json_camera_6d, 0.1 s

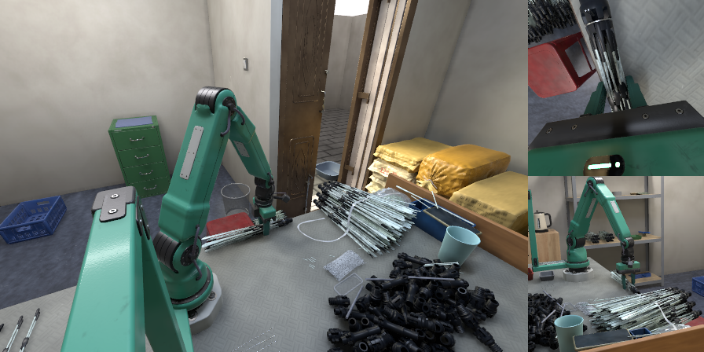R 0 207 889, 0 88 47, 40 43 -81, 36. Camera 615, 0 -88 -47
{"arm": {"position": [0.000, 0.207, 0.889], "rotation": [0.916, -0.190, 0.355, 0.402, 0.432, -0.807], "gripper": 0.036}}

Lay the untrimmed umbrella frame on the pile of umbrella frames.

{"arm": {"position": [-0.002, 0.206, 0.890], "rotation": [0.916, -0.189, 0.354, 0.401, 0.432, -0.808], "gripper": 0.026}}
